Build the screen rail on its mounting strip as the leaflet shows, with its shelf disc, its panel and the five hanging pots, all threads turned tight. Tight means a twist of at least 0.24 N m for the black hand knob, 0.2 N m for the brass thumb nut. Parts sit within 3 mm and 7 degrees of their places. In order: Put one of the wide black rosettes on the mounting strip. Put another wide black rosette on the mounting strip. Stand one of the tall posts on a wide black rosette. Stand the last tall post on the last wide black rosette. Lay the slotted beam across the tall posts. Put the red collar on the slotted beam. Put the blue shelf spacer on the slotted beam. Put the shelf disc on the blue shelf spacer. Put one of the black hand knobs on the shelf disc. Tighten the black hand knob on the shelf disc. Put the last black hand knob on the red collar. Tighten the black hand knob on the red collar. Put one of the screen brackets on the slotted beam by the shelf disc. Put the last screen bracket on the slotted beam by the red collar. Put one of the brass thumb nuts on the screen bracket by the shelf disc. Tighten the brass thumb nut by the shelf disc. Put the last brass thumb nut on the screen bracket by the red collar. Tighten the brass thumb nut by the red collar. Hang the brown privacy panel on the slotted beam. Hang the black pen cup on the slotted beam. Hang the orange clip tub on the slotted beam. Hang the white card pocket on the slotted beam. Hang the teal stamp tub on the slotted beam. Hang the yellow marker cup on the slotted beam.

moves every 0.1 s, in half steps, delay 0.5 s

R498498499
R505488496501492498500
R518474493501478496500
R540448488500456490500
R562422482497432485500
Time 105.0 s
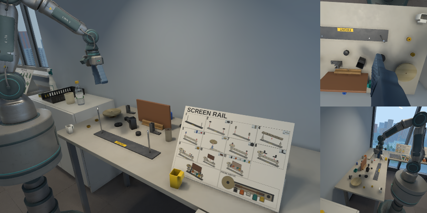C520 R404567543500600500440500580090e335450504

R580402476495414483500
R586394472490406480500
R589392472488404479500
R590390472485402477500
R590390473482404478500
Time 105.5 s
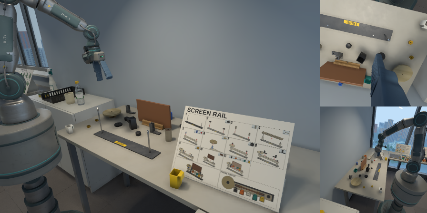C520 R412558541507600501419505559090e332449502

R589390473478404476500
R588390474473406476500
R589390475472406476500
R588392475468410476500
R586396475467414476500
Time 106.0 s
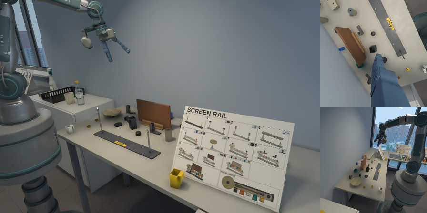C520 R433533535521598502403521485090e332449500

R569414479470430480500
R546440485479452486500
R523466494488474490500
R508484498495490495500
hold
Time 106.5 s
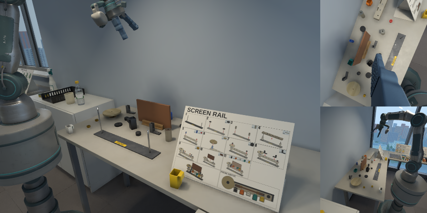C520 R456505528538592504452523415090e339451500

hold
hold
hold
hold
R492496502
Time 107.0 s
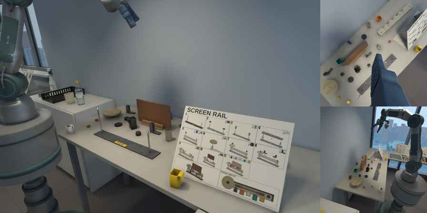C520 R466494525544590504483513402090e346453500

hold
hold
hold
hold
R496502501
R496512501e502516502
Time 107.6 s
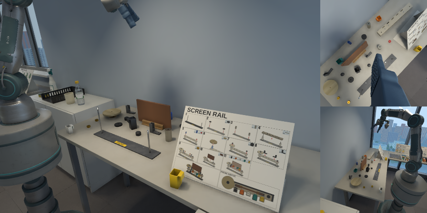C520 R465494526544590504482513402090e345452500

R496524501e502530502
R496536499e504542501
R496544499e502544502
R496550499e502546502
R496548501e502546502
R498544500e502546502
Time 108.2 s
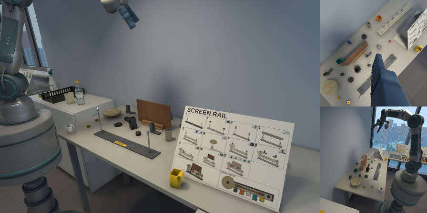C520 R465496526544589504482513402090e345453500

R498540500e502544502
R496538501e504542501
R496538501e502542502
R496538501e502544502
R496540499e502544502
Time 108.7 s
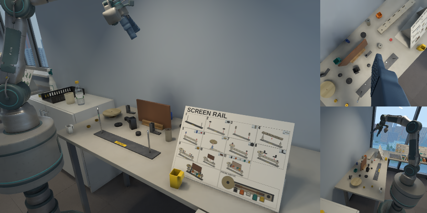C520 R465509526544590504482513402090e345464500

R496540499e502544502
R496538499e504544501
R498540500e504544501
R498540500e504544501
R498538500e504544501
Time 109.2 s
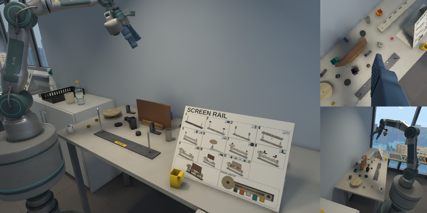C520 R465520526544589504482513402090e345475500

R496538501e502544502
R496538501e502544502
R496538501e502544502
R496532499e504544501
R496524499e504542501
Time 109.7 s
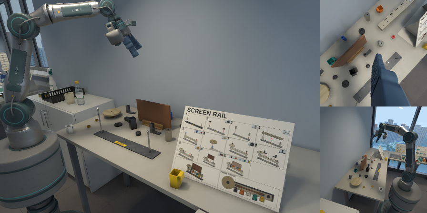C520 R465532526544589504482513402090e345488500

R498512500e504526501
R498502500
hold
hold
R496498501
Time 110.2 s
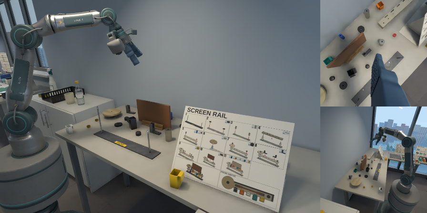C520 R465541526544590504482513402090e345497500

hold
B501498500
B503492500
B505484500
B508476500
B511468500
B513460500
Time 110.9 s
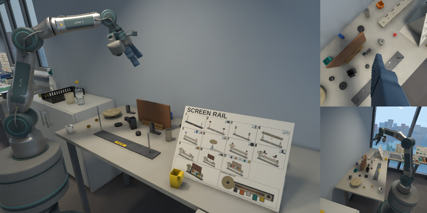C520 R465542526544590504482513402090e345500500

B515454500
B517448500
B519442500
B521437500
B522434500
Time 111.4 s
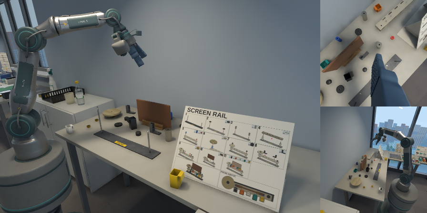C520 R475542519545589504482513402090e357500492

B523432500
B523430500
B524429500
B524429500
B523431500
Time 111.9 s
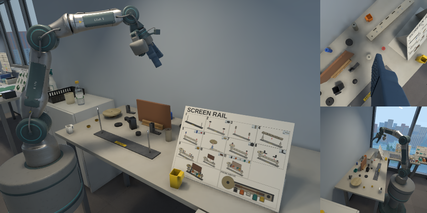C520 R497542504545589504482513402090e377500478

B522433500
B521436500
B520440500
B519446500
B517451500
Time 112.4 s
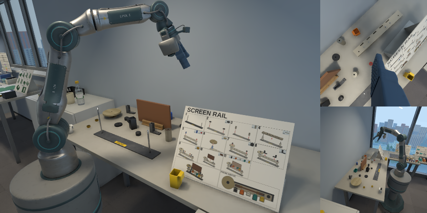C520 R531542480544590504482513402090e414500452

B514458500
B511465500
B509472500
B507480500
B504488500
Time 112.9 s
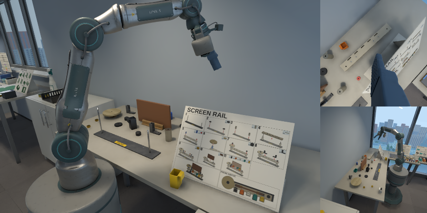C520 R556542462544590504482513402090e436500437

hold
hold
hold
hold
hold
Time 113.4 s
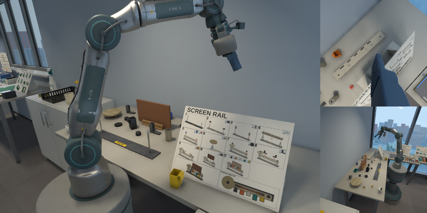C520 R571542452544590504483513402090e450500426

hold
hold
R491508512503502503500
R482522529506506507477
R468546557512510516500
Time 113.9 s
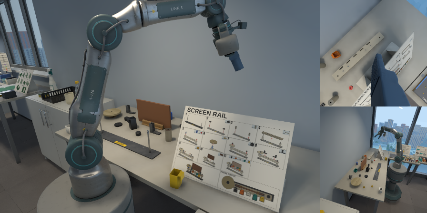C520 R571542451544590504483513402090e451500426

R458562579517514520500
R451576592520516526500
R447580598521516527500
R446580600521516529500
R446580598520518531500
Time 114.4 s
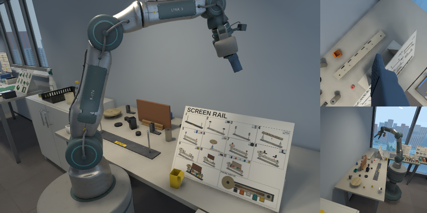C520 R569545455541591505479515403090e452500427

R445580597518518532500
R446580598517518532500
R445580600516518532500
R448580600516518533500
R447578599515518533500
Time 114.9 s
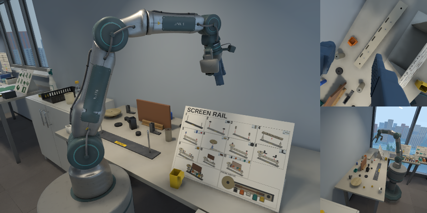C520 R559563477524596516463524410067e454502431

R449580597515518533500
R447580596513518532500
R449582594511516531500
R449580595511516532500
R450582597511516533500
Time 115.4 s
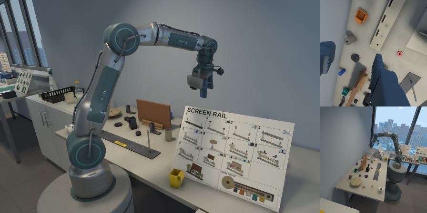C520 R545585502500596527442522422067e462506440

R453584592510516533500
R455588586509514529500
R463590568507512526500
R474588550506508519500
R487568527505504510500
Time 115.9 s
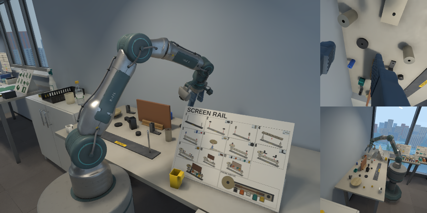C520 R532607527478590538425510434067e472516452

R493542512502502504500
R497516501
hold
R501498498
hold
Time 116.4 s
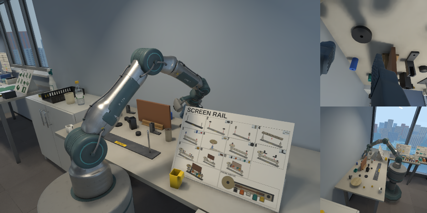C520 R521632548461580546418493443067e482533467

hold
hold
R499498497
R502498497
hold
hold
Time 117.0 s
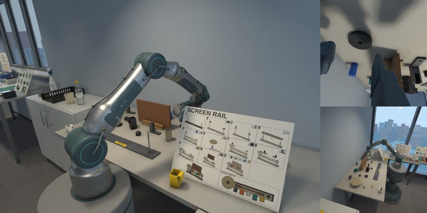C520 R521636549461579547418493444067e483534468

hold
R493508505
R489520512
R482536524
R479544529502502501500
R482540527
R489526519
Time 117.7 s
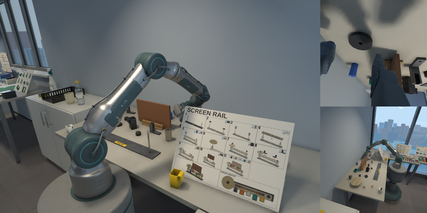C520 R522636549461579547418493444067e483534468

R496512511
R499506506
hold
hold
R498496499500500500480
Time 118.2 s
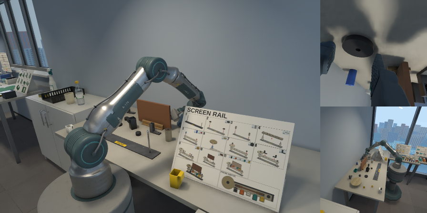C520 R518646555461579547417492444067e484539473

hold
R498498499
hold
hold
hold
hold
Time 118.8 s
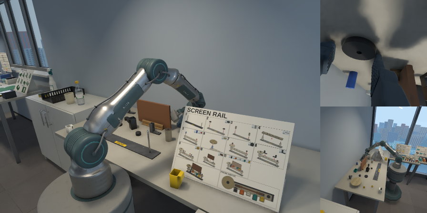C520 R517648556461579548417492444067e484541474

R499498497501500498490
hold
R498498499500500500500
hold
R498498499
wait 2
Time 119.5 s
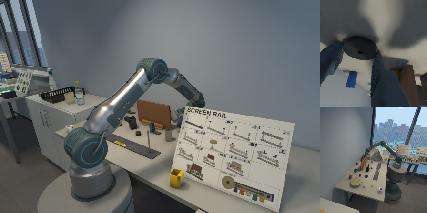C520 R517647556461579548417493444054e484541474

R498490499
R498478499
R497450498500502500500
R492422498498504499500
R485394499496506498500
R479376498494506499500
R476368499493508501500
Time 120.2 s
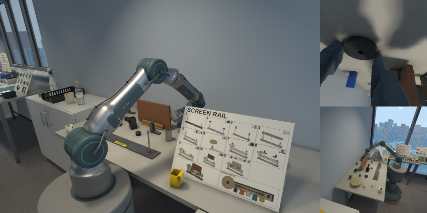C520 R517647556461579548417493444054e484540474

R474368498493510501500
R465378499491516500500
R449392497487522499500
R422424497482536497500
R398454497478546497500
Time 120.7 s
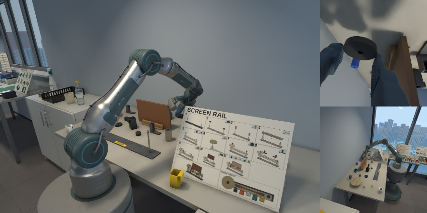C520 R514623557464581547414492449054e474525467

R383478499476554496500
R383488498479556495500
R390494497482556495500
R396494496486554494500
R403494496489550495500
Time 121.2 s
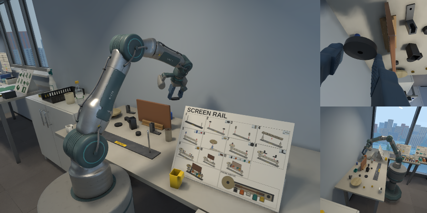C520 R503598557473585545407488466054e459513460

R407494495492548493500
R409494496496548493500
R409494496497548493500
R410494496498548492500
R408494497500548491500
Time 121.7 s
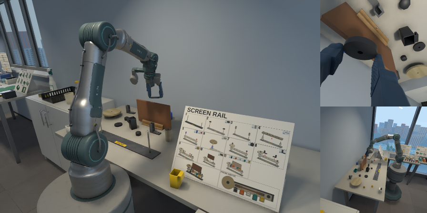C520 R474595557498593536402492516054e437502452

R403492496505550489500
R398492497506554488500
R390492497509556486500
R384492496512558484500
R378492495517560480500
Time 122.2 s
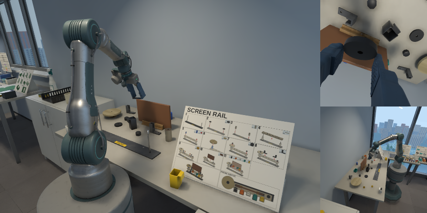C520 R450594557519594529417500555054e425500449

R378494495521560480500
R395506496519550482500
R418516495516538486500
R452520496510522492500
R478516498506510497500
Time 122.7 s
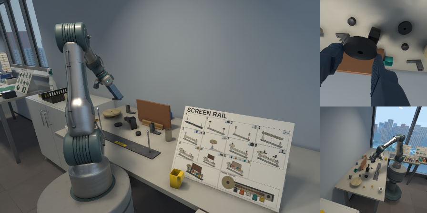C520 R423593556542589520452503587054e413502455

R496508498
hold
hold
hold
R500500498
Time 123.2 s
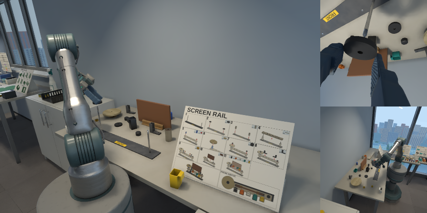C520 R398596556561578512489494599054e397511467

R500504498
R498510496
R498514496
R498516496
R500514498
R500510498
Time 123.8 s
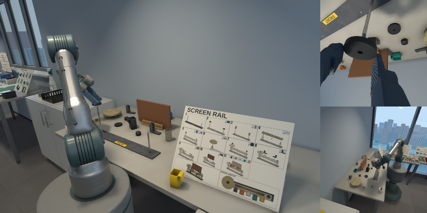C520 R398597556561579512490493599054e397511468

R500506498
hold
R498498498
hold
hold
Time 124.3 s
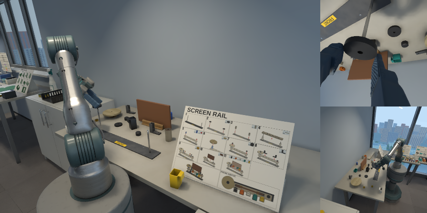C520 R398601556561579512490493599054e396512469

R498506498
R498518498
R498536498
R498552498
R498564498
R498568498
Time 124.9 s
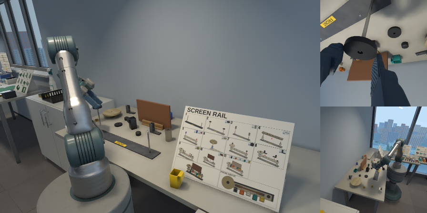C520 R398603556561579512490493599054e396512469

R498568498
R498570498
R498570498
R498570498
R498568498
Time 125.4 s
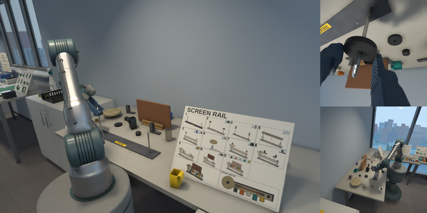C520 R398615556561578512490493599054e394515473

R498566498
R498556498
R498544498
R498526498
R498512498502502500510
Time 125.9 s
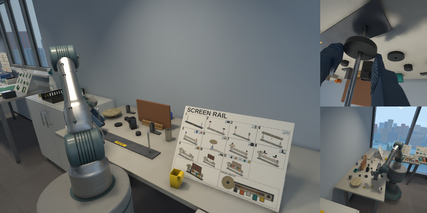C520 R398633556561579512489493599054e391522480

hold
hold
hold
hold
hold
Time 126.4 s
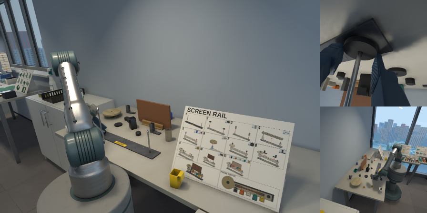C520 R398645556561579512490493599054e388528485

hold
R500494498
R500486500
R500462502
R502434504500500500503
R502398508
R504374510
R504360512
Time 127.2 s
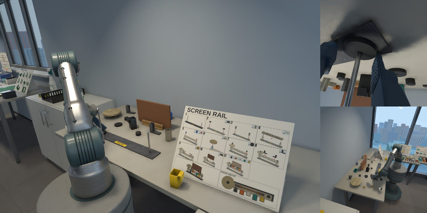C520 R398646556561578512490492599064e388528486

R506358512
R510362520
R514376532500502500500
R523418558
R531468578500502498500
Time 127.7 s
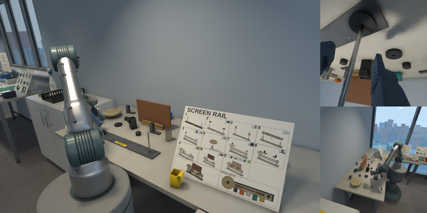C520 R398626558561579512490492599067e392520479

R533536582498502498500
R528584570500502498500
R522618552
R516630540
R514632532502500500500
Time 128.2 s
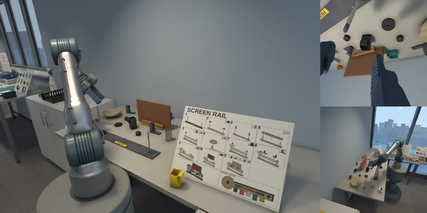C520 R401595566560579512491492599067e397515474

R510622526
R506590516
R504554508
R502522502
R500506498500500500500
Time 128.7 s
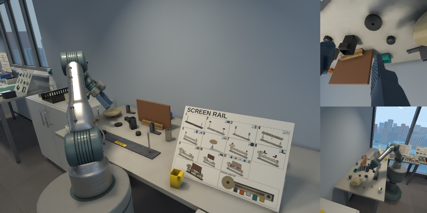C520 R408619584561579510492493599067e396534494

hold
hold
R510506498
R518518498
R530536498
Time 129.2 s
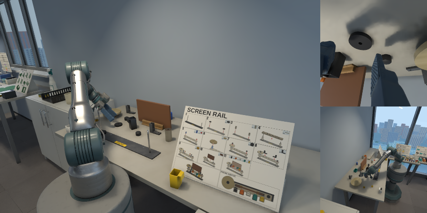C520 R410636587561579510493493599067e395541499

R534542498
R532538496
R524526494
R512514494
R506504494
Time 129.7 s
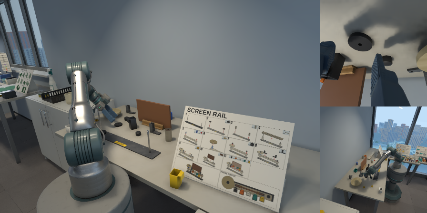C520 R412639588561579510493493599067e396543501

R502498496
hold
hold
R500498498500500502479
hold
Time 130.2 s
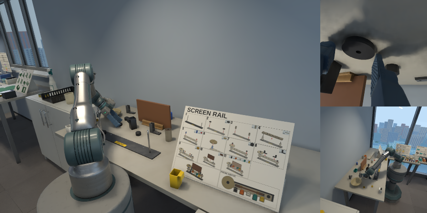C520 R418647587561579510493493600067e398545502

hold
hold
hold
hold
hold
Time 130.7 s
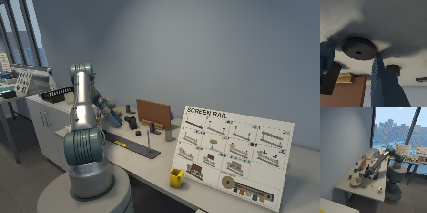C520 R419648587560579510493493600064e399544502

hold
R498488496
R500476494
R506450486502502500500
R514426474502506500500
R524398460500510502500
R532384445498512502500
R539382434500514502500
R543390425500518502500
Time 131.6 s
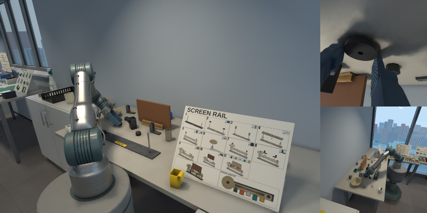C520 R418646587560579510493493599053e399543502

R549402415498520502500
R555416406498522502500
R560444395498524502500
R566468387498526502500
R572488380498528500500
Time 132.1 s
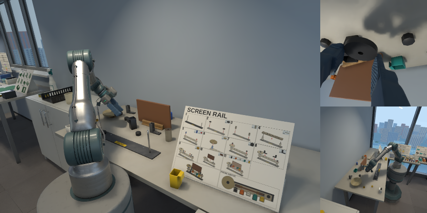C520 R425622576560580506500492600053e405526489

R573496377498528501500
R572502374497528499500
R572500375497530499500
R572500376497530497500
R573500375496528497500
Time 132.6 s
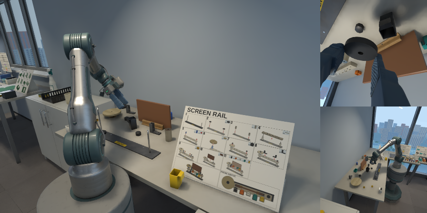C520 R439604552557582495520492598053e413509470

R572502376497528495500
R569502378497528495500
R561508393497524495500
R552514414498520497500
R531516447497512497500
